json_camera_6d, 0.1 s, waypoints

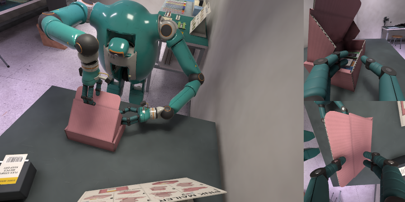R -242 -16 739, -13 72 68, -23 65 -72, 42, tips 0 -30 146, 12 29 146, -12 29 146. L -156 74 879, -100 6 -7, -9 -58 81, 30, tips 0 24 145, 12 -23 146, -12 -23 147. Base. Camera 1558, 12 -72 -68
{"right": {"position": [-0.242, -0.016, 0.739], "rotation": [0.964, 0.250, -0.085, -0.232, 0.649, -0.724], "gripper": 0.042, "thumb": [0.000, -0.030, 0.146], "index": [0.012, 0.029, 0.146], "middle": [-0.012, 0.029, 0.146]}, "left": {"position": [-0.156, 0.074, 0.879], "rotation": [-0.009, -0.809, -0.587, -0.089, -0.584, 0.807], "gripper": 0.030, "thumb": [0.000, 0.024, 0.145], "index": [0.012, -0.023, 0.146], "middle": [-0.012, -0.023, 0.147]}, "base": [0.000, 0.000, 0.000]}

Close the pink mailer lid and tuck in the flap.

{"right": {"position": [-0.238, -0.014, 0.778], "rotation": [0.964, 0.251, -0.085, -0.219, 0.574, -0.789], "gripper": 0.044, "thumb": [0.000, -0.031, 0.146], "index": [0.012, 0.028, 0.147], "middle": [-0.012, 0.029, 0.147]}, "left": {"position": [-0.156, 0.074, 0.879], "rotation": [-0.012, -0.813, -0.582, -0.082, -0.579, 0.811], "gripper": 0.030, "thumb": [0.000, 0.025, 0.145], "index": [0.012, -0.023, 0.146], "middle": [-0.012, -0.023, 0.146]}, "base": [0.000, 0.000, 0.000]}
